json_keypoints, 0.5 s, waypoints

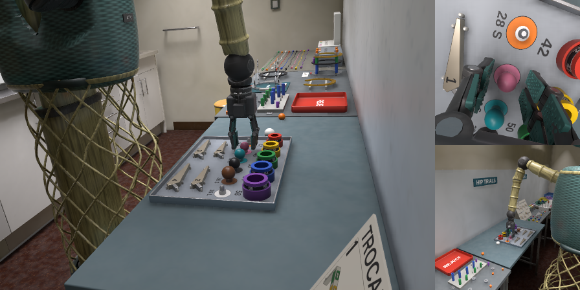R 624 -136 44, 0 0 -100, 100 7 0, 48. Base. Camera 919 -1125 431, -34 87 -35, 94 33 -9
{"arm": {"points": [623.8, -135.3, 164.4, 590.0, -137.9, 44.4, 657.7, -133.5, 44.4]}, "base": [0.0, 0.0, 0.000]}

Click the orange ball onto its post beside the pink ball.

{"arm": {"points": [634.9, -55.7, 205.1, 601.0, -58.3, 85.2, 668.7, -53.8, 85.1]}, "base": [0.1, 0.0, 0.000]}
